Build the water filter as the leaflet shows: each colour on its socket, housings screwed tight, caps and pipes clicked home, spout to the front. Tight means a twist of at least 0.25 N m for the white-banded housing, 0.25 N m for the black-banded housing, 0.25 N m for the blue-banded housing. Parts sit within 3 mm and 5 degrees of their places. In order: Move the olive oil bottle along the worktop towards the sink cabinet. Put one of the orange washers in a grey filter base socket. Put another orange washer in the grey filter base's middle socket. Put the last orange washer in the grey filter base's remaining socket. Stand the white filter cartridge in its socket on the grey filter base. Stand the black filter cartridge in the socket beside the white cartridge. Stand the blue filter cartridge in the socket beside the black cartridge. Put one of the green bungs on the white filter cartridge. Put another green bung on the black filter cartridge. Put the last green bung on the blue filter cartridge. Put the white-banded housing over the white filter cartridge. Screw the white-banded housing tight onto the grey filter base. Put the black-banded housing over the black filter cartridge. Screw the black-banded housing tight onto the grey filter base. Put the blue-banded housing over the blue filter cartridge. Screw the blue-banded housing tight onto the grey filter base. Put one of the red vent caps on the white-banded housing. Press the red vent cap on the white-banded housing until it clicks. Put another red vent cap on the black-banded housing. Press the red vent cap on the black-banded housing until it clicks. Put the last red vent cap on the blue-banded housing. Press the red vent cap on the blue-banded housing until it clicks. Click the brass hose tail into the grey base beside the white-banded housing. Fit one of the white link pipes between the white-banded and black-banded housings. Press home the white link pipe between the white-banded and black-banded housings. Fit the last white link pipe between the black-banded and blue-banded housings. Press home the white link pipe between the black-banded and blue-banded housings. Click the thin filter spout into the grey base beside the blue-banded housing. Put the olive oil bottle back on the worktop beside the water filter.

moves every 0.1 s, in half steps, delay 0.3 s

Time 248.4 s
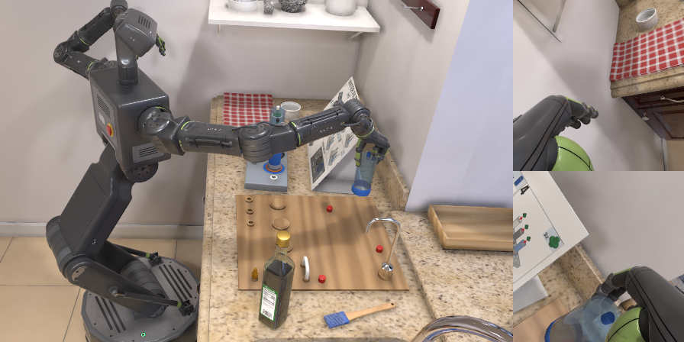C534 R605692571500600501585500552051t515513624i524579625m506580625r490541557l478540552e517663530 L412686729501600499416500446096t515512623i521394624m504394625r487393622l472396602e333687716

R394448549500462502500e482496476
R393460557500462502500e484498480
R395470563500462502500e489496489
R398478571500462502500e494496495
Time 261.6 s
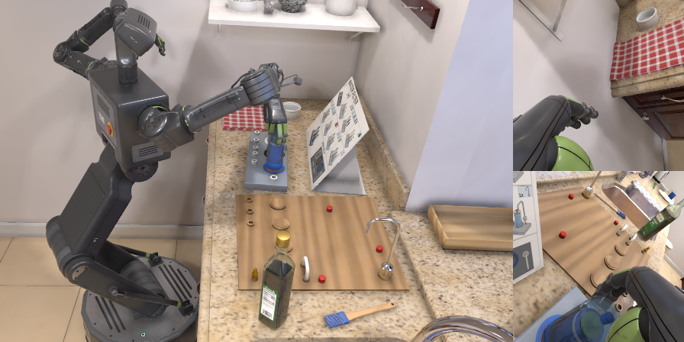C534 R540708616501600501519500402052t513513624i524579625m506580626r490542556l478542551e519642570 L412686730501600499416500446096t515512623i521394624m504394625r487393622l472396602e333687716

R500494498500502502500t503512499i499494500m500494499
Rt500501500i500499500m500499500
R500494498500504500500t499498500i500502500m500502500
R500494498502498500500t500496500i500504500m500504500r500499500
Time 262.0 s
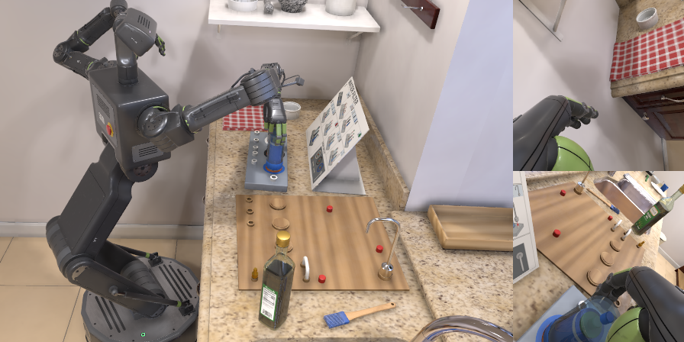C534 R540708616501600500517500401052t514512624i524580625m506580626r490543556l478542551e519642571 L412686729501600499416500446096t515512623i521394624m504394625r487393622l472396602e333687716

R500496498502474500500t501494500i500507500m500507500r500499502l500499501
R498498496500448502500t501495500r500497503l500499504
R498500496500422502500t501498500i500503500r500499506l501498506e490488459
R498500498500402500500m500500499l500500504
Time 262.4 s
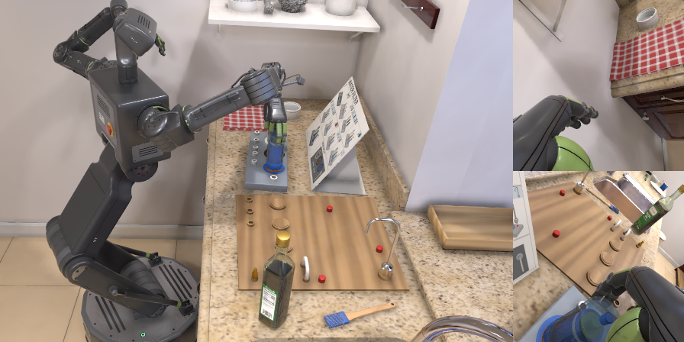C534 R540707616501600501524501403061t513508625i524584626m506584626r490542556l478541551e519642569 L412686730501600499416500446096t515512623i521394624m504394625r487393622l472396602e333687716

R498498496500394500500t501501500r500500503l500500503
R498498496500394500500r500500502l500500502
R500500498500396500500r500500502e490526402
R500500498500394500500r500500502
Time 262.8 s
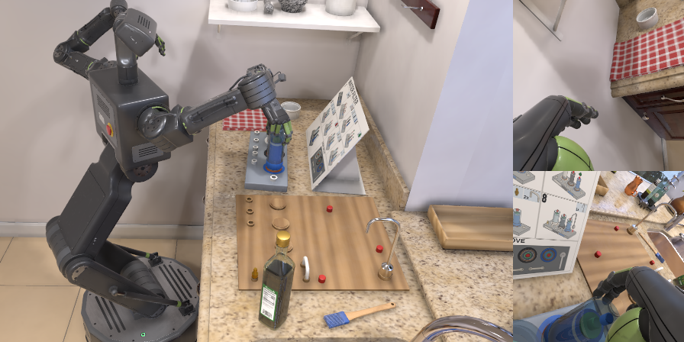C534 R540707616500600501580500441066t514506625i524587626m506587625r490541562l478540556e517641557 L412686730501600499416500446096t515512623i521394624m504394625r487393622l472396602e333687716

R498500498500394500500r500500502l501500501e481552393
R498500498502396500500
R500498498500402500500r500500501
R500500498500408500500l500499501
